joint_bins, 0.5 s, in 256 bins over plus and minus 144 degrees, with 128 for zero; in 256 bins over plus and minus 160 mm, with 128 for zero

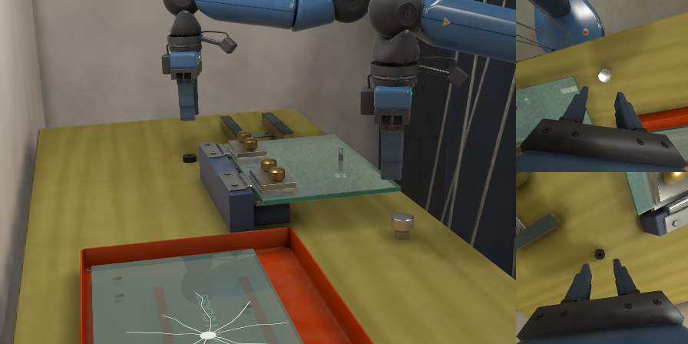R joints 6 18 81 0 -99 10, 540 -266 104, 0 0 -100, 28 96 0, 41. L joints 2 -19 123 0 -104 -27, 312 225 111, 0 0 -100, 42 91 0, 49. Torso joints 845. Base. Camera 747 1277 454, -21 -93 -30, -97 23 -3

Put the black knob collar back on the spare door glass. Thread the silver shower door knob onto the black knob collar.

129 129 118 128 137 115 110 130 126 124 128 134 143 132 128 128 128 128
